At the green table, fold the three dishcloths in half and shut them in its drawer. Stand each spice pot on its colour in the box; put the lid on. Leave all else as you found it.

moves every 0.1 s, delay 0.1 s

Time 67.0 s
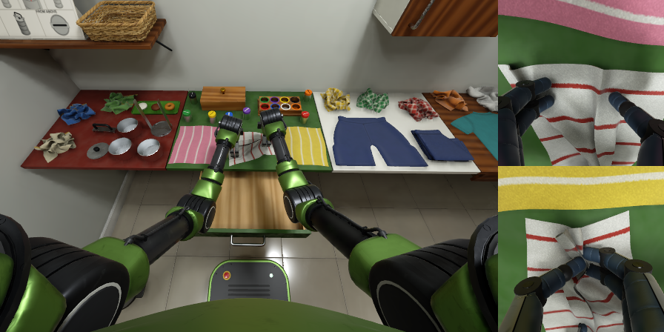C558 R527680400500600500499500400000t500497641i512510644m488511645e546631298 L489683393500600499501501600066t500542645i512457646m488460646e464636293 E500557

Lt500483497i500514499m500514498
Lt500475495i500520498m500520497
L500502499i500519497m500517497
Lt500490498i500516498m500510499
Lt500499501i500510499
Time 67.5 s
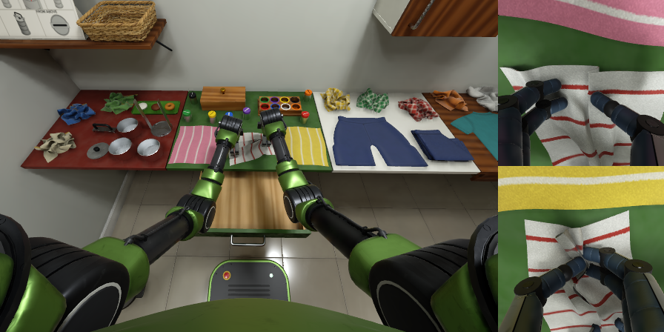C558 R527680400500600500499500400000t500497641i512510644m488511645e546631298 L489683393500600498501502600026t500518641i512472645m488478644e464636293 E500557

Lt500503503i500505501m500502501
Lt500504503i500502501m500501501
Lt500504502i500501501m500500501
Lm500500501
Lt500506502i500499501m500497501
Lt500510502i500495501m500492501
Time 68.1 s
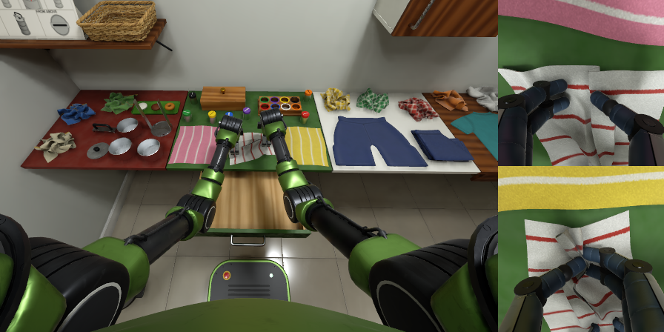C557 R520684406500600500499500400000t500497641i512510644m488511645e539635304 L482687398500600499501501600026t500520643i512475646m488479646e457639298 E500557

Lt500512502i500494501m500490501
Lt500512502i500493501m500491501
Lt500510502i500493501m500493501
Lt500509501i500493501m500494501
Lt500509501i500494501m500495500
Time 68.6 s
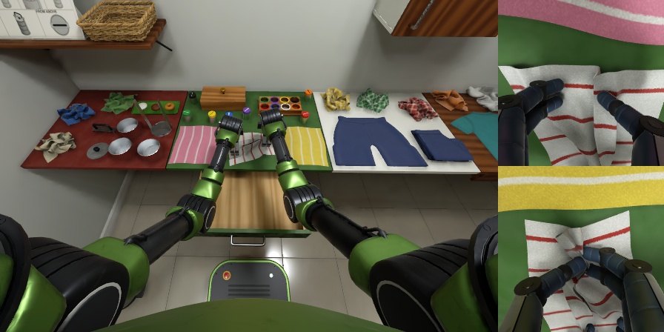C558 R527680400500600500499500400000t500497641i512510644m488511645e546631298 L489683393500600499501501600041t500529645i512471646m488470647e464636293 E500557

Lt500509501m500496500
Li500495501
hold
Lm500501500
Lt500501500i500499500
Lt500495499i500503499m500504499
Lt500492498i500506499m500506499
Lt500492499
